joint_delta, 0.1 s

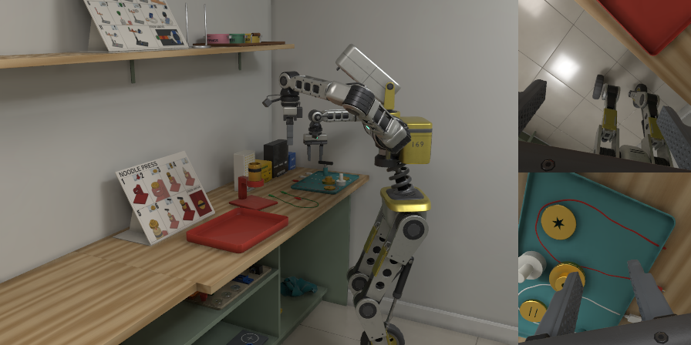R joints 113 103 -114 116 -95 90 96, 294 -464 152, 0 0 -100, 99 14 0, 46. L joints 137 44 -115 93 -58 98 -136, 428 232 385, 0 0 -100, 0 -100 0, 110. Torso joints 432. Base. Camera 455 2168 757, 4 -97 -25, -100 -4 -1

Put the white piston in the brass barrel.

R512637497551450531392500 L500501500502499498501500 T501
